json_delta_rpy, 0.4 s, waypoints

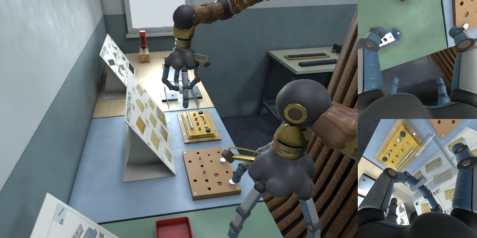R 533 -335 218, 6 -1 -100, 99 -13 6, 8, tips 0 -14 162, 116 0 177, 0 14 162, -116 0 177. L 491 238 183, 0 0 -100, 26 -97 0, 195, tips 0 110 179, 110 0 179, 0 -110 179, -110 0 179. Base. Camera 785 516 672, -23 -80 -56, -96 28 -2

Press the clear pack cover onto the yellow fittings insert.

{"right": {"position": {"x": -83.5, "y": -22.4, "z": -100.8}, "rotation": {"roll": 0.3, "pitch": 0.9, "yaw": -0.6}, "grip": 0.00, "thumb": {"thumb_x": 0.0, "thumb_y": 8.9, "thumb_z": -7.2}, "index": {"index_x": -0.3, "index_y": 0.0, "index_z": 0.1}, "middle": {"middle_x": 0.0, "middle_y": -11.0, "middle_z": -7.0}, "ring": {"ring_x": 0.3, "ring_y": 0.0, "ring_z": 0.1}}, "left": {"position": {"x": 0.0, "y": 0.2, "z": -0.3}}, "base": {"forward": 0.2, "left": 0.0, "turn_left": 0.0}}
